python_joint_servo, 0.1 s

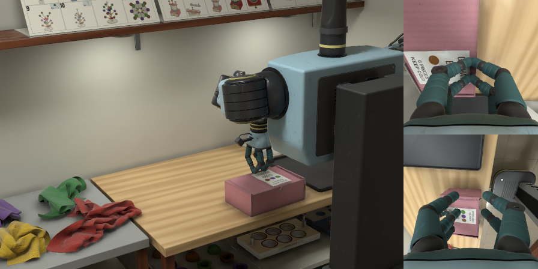R joints 101 67 -121 132 -111 68 68, 381 -230 168, 17 0 -99, -99 -2 -17, 40, tips 19 -28 131, 19 28 131, -19 28 131, -19 -28 132. L joints 79 -21 -117 35 -77 68 58, 490 -110 89, 0 0 -100, 100 2 0, 0, tips 18 6 128, 19 -4 128, -19 -5 129, -19 4 129. Torso joints 829. Base. Camera -971 953 827, 82 -47 -32, -51 -86 -3
right.servo_j([1.755, 1.168, -2.108, 2.304, -1.935, 1.187, 1.189])
right.gripper.move(0.040)
right.move_thumb(0.019, -0.028, 0.131)
right.move_index(0.019, 0.028, 0.131)
right.move_middle(-0.019, 0.028, 0.131)
right.move_ring(-0.019, -0.028, 0.132)
left.servo_j([1.375, -0.369, -2.050, 0.616, -1.340, 1.183, 1.005])
left.gripper.move(0.000)
left.move_thumb(0.018, 0.006, 0.128)
left.move_index(0.019, -0.004, 0.128)
left.move_middle(-0.019, -0.005, 0.129)
left.move_ring(-0.019, 0.004, 0.129)
torso.move(0.829)
base.move(0.000, 0.000, 0.000)

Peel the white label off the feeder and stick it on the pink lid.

right.servo_j([1.806, 1.183, -2.055, 2.059, -1.644, 1.271, 0.852])
left.servo_j([1.358, -0.385, -2.055, 0.580, -1.342, 1.188, 0.991])
left.move_thumb(0.018, -0.017, 0.114)
left.move_index(0.019, 0.029, 0.103)
left.move_middle(-0.019, 0.030, 0.103)
left.move_ring(-0.019, -0.031, 0.102)
base.move(0.000, 0.000, -0.001)
